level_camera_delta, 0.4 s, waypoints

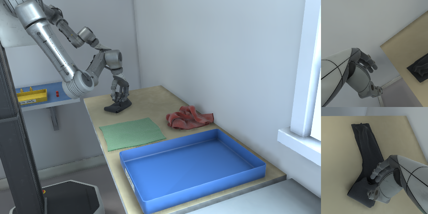R -276 513 1462, -26 88 -40, 47 48 74, 32, tips 15 27 134, 25 75 135, 6 75 135, -11 75 132. L -366 393 1795, 0 100 0, -94 0 -35, 50, tips 13 -17 134, 25 -84 135, 6 -84 136, -11 -84 131. Base. Camera 571, -2 37 93, 100 6 0

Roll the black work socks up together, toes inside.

R491481485534500478501t500500500i500500500m500500500r500500500 L500500500500500500499t500501500i500499500m500500500r500501500 B500500500
